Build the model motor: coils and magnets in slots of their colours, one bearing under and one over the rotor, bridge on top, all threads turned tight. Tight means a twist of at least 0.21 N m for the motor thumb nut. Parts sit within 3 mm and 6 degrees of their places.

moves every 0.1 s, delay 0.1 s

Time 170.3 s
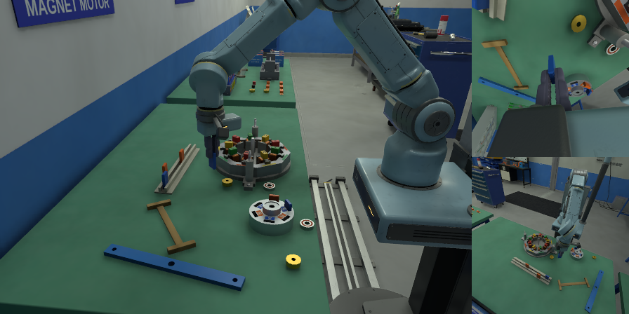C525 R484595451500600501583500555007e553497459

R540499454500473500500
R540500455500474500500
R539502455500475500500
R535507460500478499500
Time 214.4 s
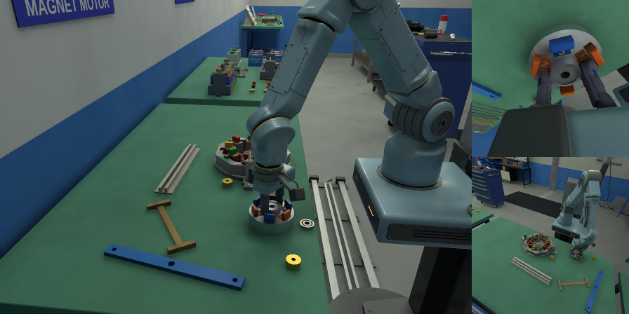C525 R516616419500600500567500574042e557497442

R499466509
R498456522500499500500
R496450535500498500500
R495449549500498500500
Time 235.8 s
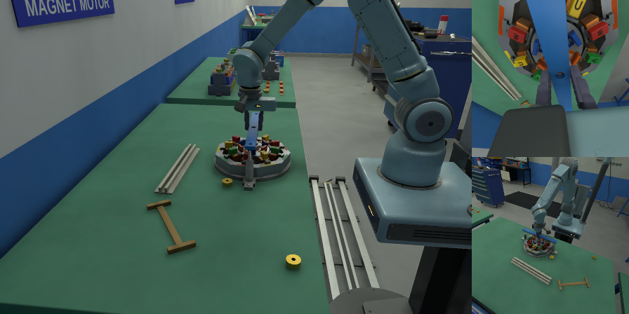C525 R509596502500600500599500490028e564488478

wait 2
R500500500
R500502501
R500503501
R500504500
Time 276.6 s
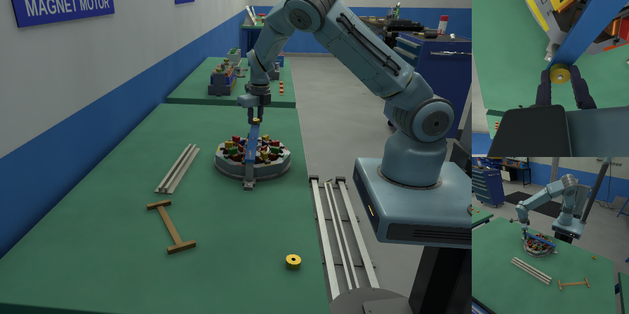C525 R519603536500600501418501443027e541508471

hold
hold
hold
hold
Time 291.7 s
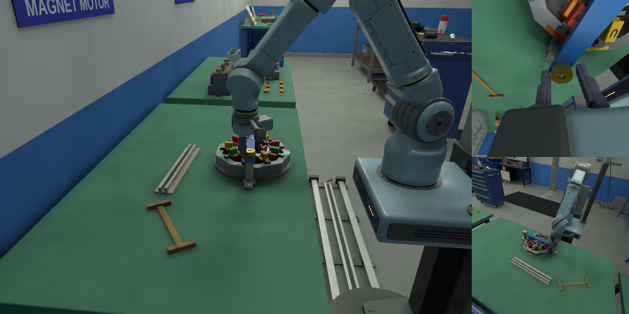C525 R505602466501600501576499564037e560490458

R508500495500442500500
R509500497500442500500
R509500500500443500500
R509500502500442500500
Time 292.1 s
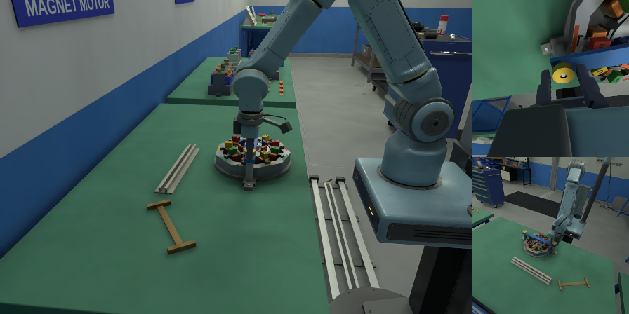C525 R509602464500600501499499600037e562489466

R509500503500442500500
R507500505500443500500
R506500507500443500500
R504500508500443500500
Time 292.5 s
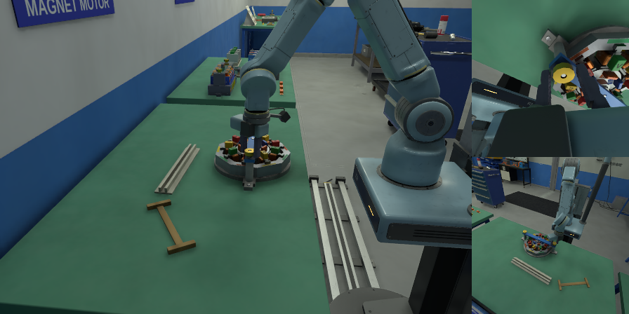C525 R512602466500600501422500562037e564488475

R503500508500442500500
R501500508500442499500
R499500509500444499500
R497500508499446500500
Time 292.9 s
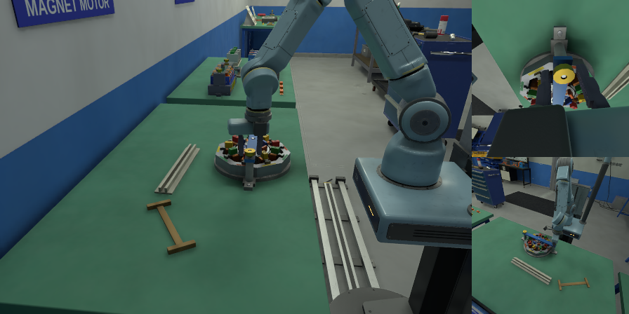C525 R513601469500600501402501479037e565489484

R496500507499446500500
R494500506500451500500
R494500502500462500500
R496500499500476500463
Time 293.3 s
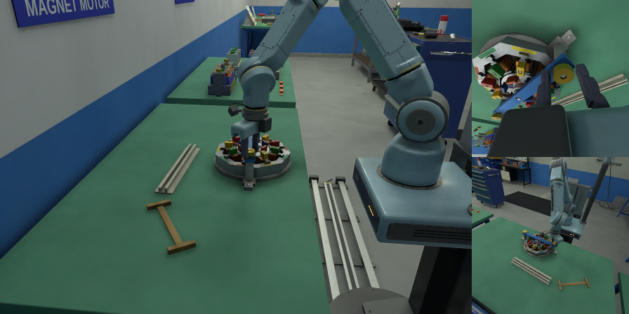C525 R511601472500600500444500417037e564491494

R498500499500489500500
hold
hold
hold
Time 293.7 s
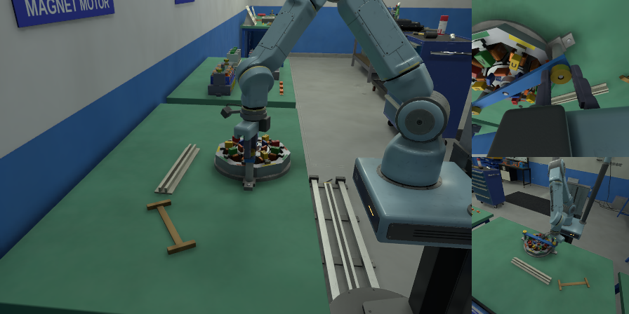C525 R510601472500600500458500409029e563493496

hold
R501500500500506500500
R502500499500519500500
R503501497500533500500
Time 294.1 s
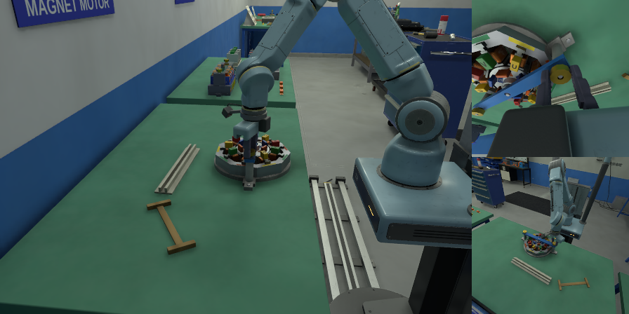C525 R510601472500600500454500411028e563492496

R504501496500546500500
R503501495500553500500
R503500494500556500500
R501500494500556500500
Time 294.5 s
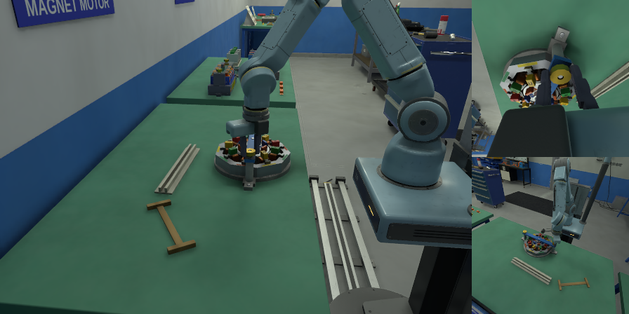C525 R512601470500600500406500467028e564490488

R500500494500556500500
R499500495500556500500
R498500495500557500500
R497500496500557500500
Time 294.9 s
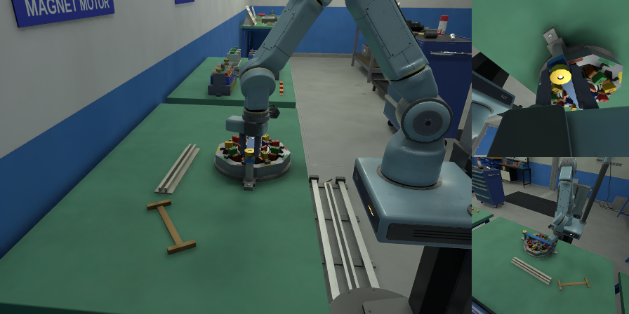C525 R511602467500600500413500549028e564488479

R496500497500556500500
R496500498500557499500
R495500499500557499500
R494500500501556499500
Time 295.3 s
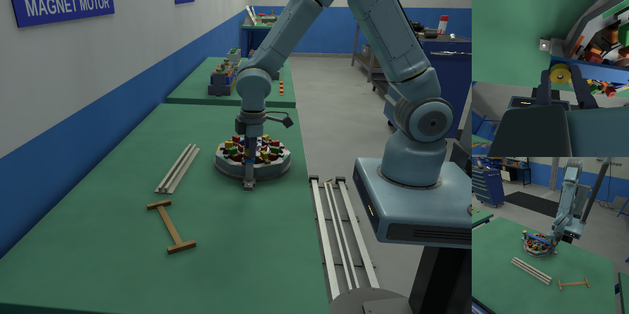C525 R509602465500600500482500598027e563488471

R494500501500555500500
R494500503500556500500
R495500504500557500500
R496500505500557500500
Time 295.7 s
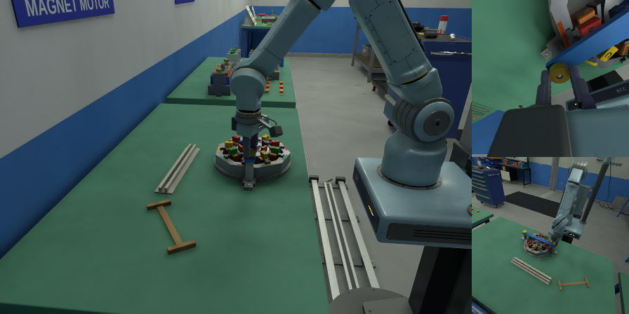C525 R507602466500600500562500579027e562489463

R497500506500557499500
R498500507500556499500
R500500507500555500500
R502500508500556500500
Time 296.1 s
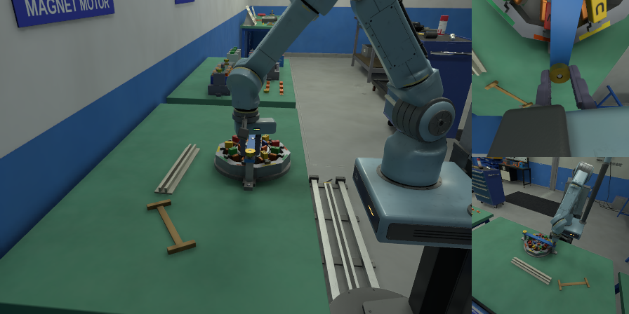C525 R505602468500600500600500504027e560491455

R503500507500556499500
R505500507500556499500
R506500506500556500500
R507500505500555500500
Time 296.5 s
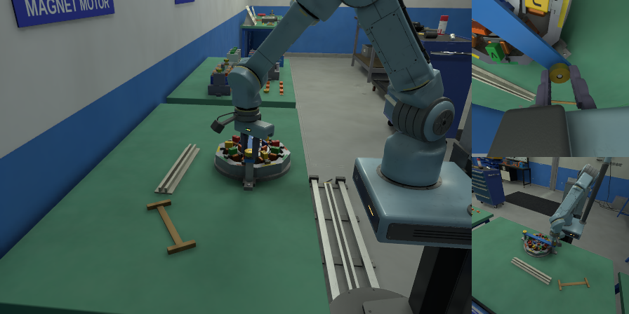C525 R506602471500600501568500426027e560493446

R508500503500556499500
R509500502500557500500
R509500500500556500500
R508500499500552499500
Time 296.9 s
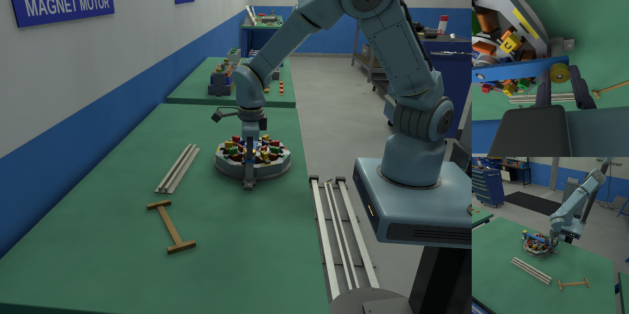C525 R509602472500600501489501401027e560497436

R507500498500544499500e500510480
R506500498500531500500e501507487
R504500499500515500500
hold
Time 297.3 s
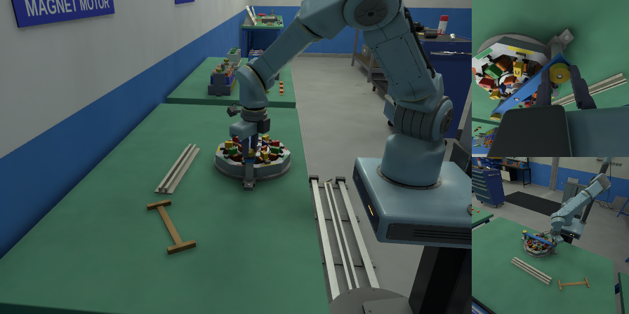C525 R511602471500600501436501423027e560502427

hold
R500500500500500500500
hold
hold
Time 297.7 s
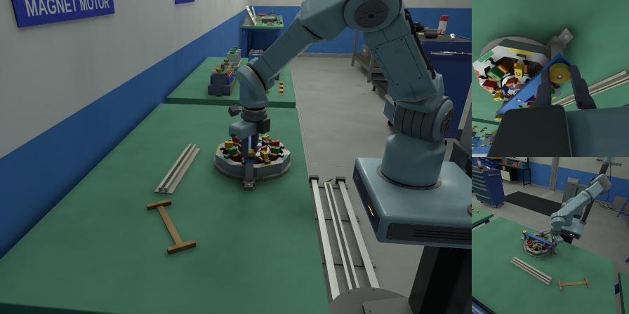C525 R511602471500600501434501425027e560502426

hold
R500500500500499500510
hold
R500500500500500500500
hold
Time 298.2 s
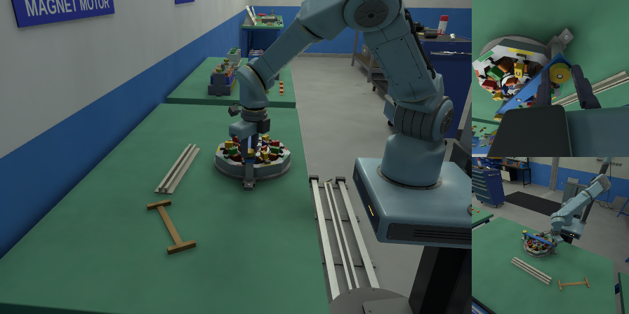C525 R511602471500600501435501424035e560502426

hold
R501500501500493500500
R502500504500483500500
R500500505499469499500
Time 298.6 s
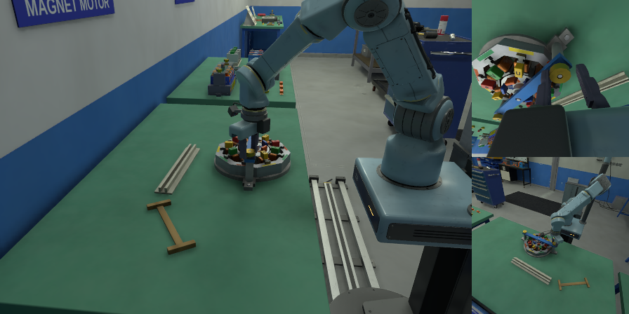C525 R511602471500600501438501421037e560502427

R495500504500454499500
R491500502500445500500
R491500500500443500500
R492500498500443500500
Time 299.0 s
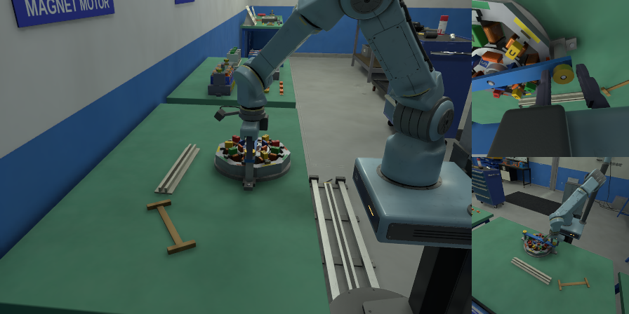C525 R509602473501600501498501400037e559497437

R492499496499442500500
R493499494499443500500
R494500493500442500500
R496500492500443500500
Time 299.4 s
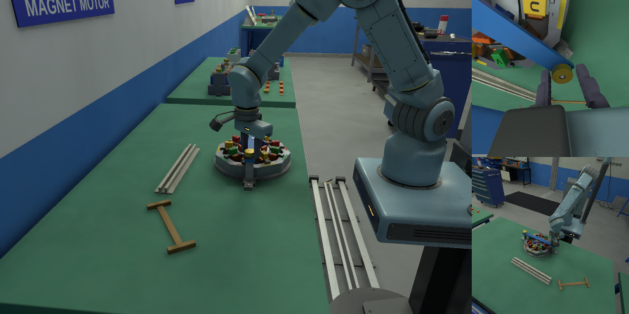C525 R506602472501600500576500435037e559493447

R498500492500443500500
R500501491500442500500
R502500491500442500500
R504500492500442500500
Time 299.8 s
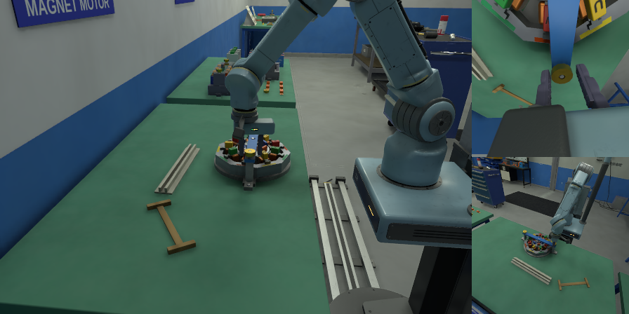C525 R505602468500600500599500517037e560491455

R506500493500443500500
R507500494500443500500
R508500496500443500500
R509500498500443500500
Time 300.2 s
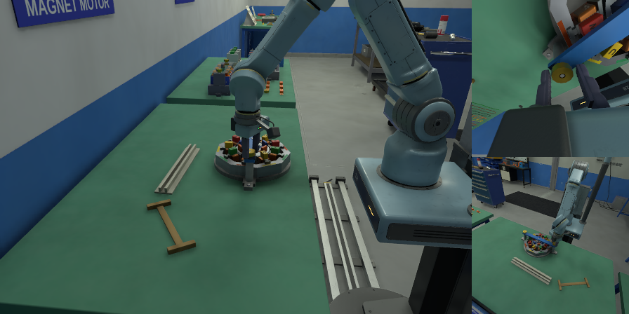C525 R507602465500600500549500587037e561489463

R509500499500442500500
R509500501500442500500
R508500504500443500500
R507500506500443500500
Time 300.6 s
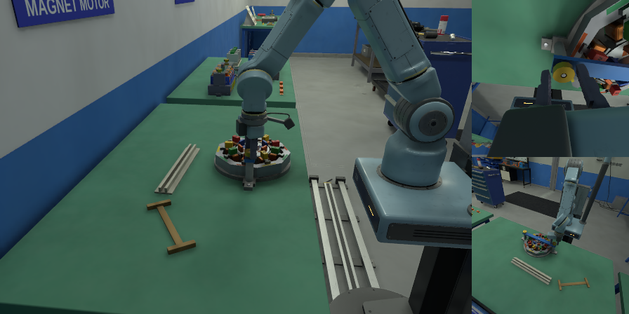C525 R511602464500600500463500593037e563488471

R506500507500442500500
R504500507500443500500
R503500508500442500500
R501500509500443500500
